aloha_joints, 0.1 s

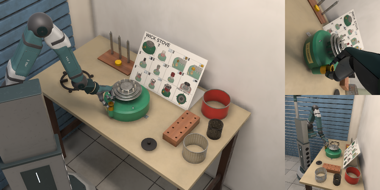R joints 88 24 143 -31 -32, 70 -423 113, -31 -20 -93, 45 -89 4, 11, tips 15 28 124, 15 66 126, 7 44 67. Torso joints 667. Base. Camera -1193 -174 1427, 68 -23 -70, -32 -95 0
[1.536, 0.422, 2.499, -0.549, -0.550, 0.12, 0.015, 0.028, 0.124, 0.015, 0.066, 0.126, 0.007, 0.044, 0.067, 0.667, 0.000, 0.000, 0.000]

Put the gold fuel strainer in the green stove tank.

[1.534, 0.374, 2.505, -0.507, -0.548, 0.25, 0.016, 0.019, 0.124, 0.015, 0.073, 0.126, 0.006, 0.044, 0.070, 0.667, 0.000, 0.000, 0.000]
